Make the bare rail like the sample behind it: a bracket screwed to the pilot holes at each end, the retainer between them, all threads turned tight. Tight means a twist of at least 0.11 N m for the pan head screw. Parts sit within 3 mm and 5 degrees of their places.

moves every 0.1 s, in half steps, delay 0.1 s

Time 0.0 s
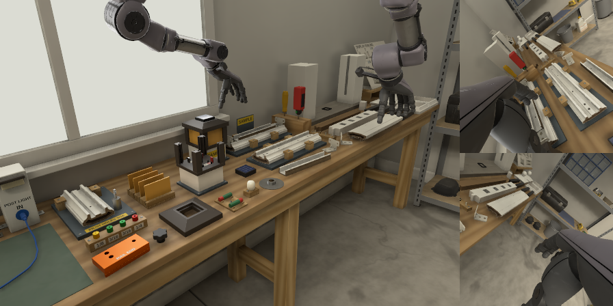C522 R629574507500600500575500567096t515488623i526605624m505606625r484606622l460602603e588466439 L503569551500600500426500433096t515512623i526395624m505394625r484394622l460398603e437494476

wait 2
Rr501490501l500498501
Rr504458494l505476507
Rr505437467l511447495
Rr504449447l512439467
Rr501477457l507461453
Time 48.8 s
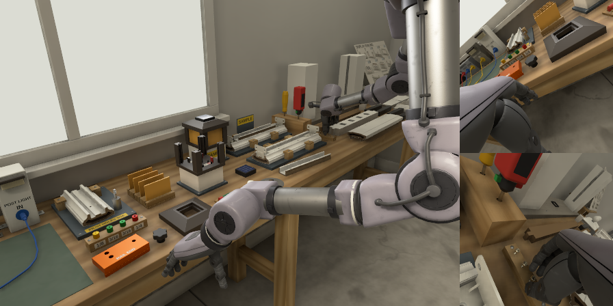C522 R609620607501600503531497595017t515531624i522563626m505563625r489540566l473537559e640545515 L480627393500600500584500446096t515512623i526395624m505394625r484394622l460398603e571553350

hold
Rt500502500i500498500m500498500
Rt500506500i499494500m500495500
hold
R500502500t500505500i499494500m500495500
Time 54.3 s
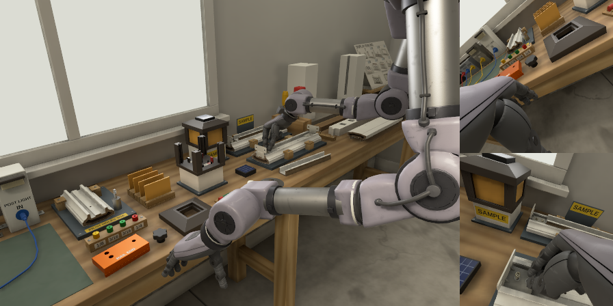C522 R536613547481596478444508583000t515539625i521552626m505555626r488541560l473539555e618557482 L481628393500600500584500446096t515512623i526395624m505394625r484394622l460398603e571553350

R490500490523500475500
R492500492521500477500
R494502492515500483500
R496502494510500490500
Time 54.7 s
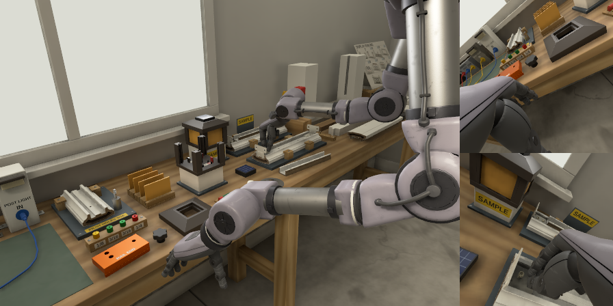C522 R535614546499600494445504584000t515538625i521553626m505554625r488541560l473539555e610556476 L480627393500600500584500446096t515512623i526395624m505394625r484394622l460398603e571553350

Rt499507498
R502500502500500500500
hold
hold
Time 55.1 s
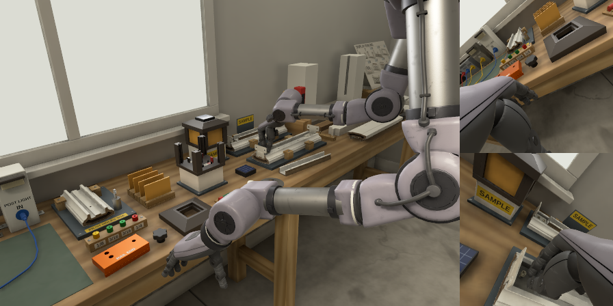C522 R535614546500600495446504584000t514538625i521553626m505554625r488541560l473539555e609556475 L480627393500600500584500446096t515512623i526395624m505394625r484394622l460398603e571553350

R500500500
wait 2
Rt500505499m500497499
Rt500501500i500499500m500499500
R500500500502500498500t500499500i500501500m500501500
hold
R500500500500500500500t500499500i500501500m500501500
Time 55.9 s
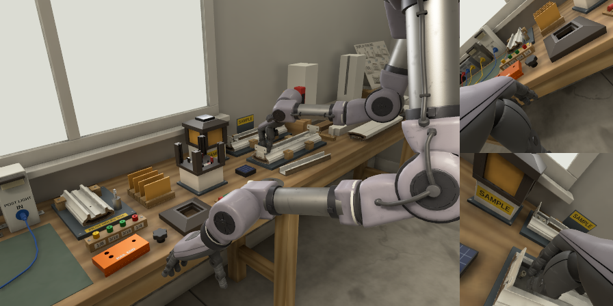C522 R534614546501600496446504584003t514537625i521554626m505555626r488541560l473539555e609556475 L480627393500600500584500446096t515512623i526395624m505394625r484394622l460398603e571553350

Ri500501500m500501500
Rt500497500i500504500m500504500
Rt500494499i501512500m500507499r500500502l500499502
Rt500496499i501507499m500505499r500499504l500499503
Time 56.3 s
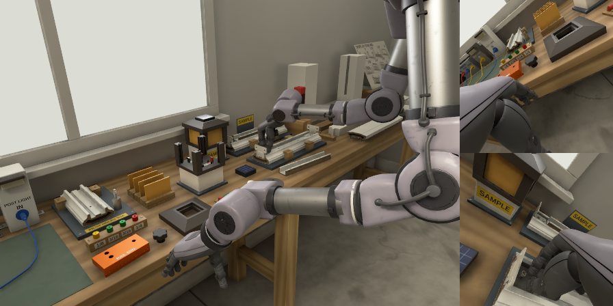C522 R534614546501600496446504584013t514533625i522561626m505560625r489541561l473538556e609556475 L480627393500600500584500446096t515512623i526395624m505394625r484394622l460398603e571553350

Rt500498500m500502500r500499504l500499504
Ri500499500r500499503
Rt501501500r500500502
Ri500499500l500500501
hold
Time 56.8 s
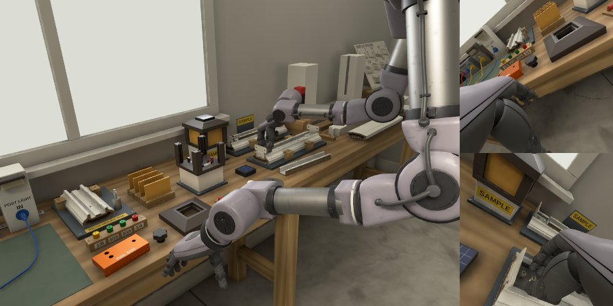C522 R535614546501600496446504584013t515533624i522561625m505561626r489540566l473538559e609556475 L480627393500600500584500446096t515512623i526395624m505394625r484394622l460398603e571553350

hold
R504480504t500498500i500502500m500501500
R510462510
R527454525
R548458542m500501500
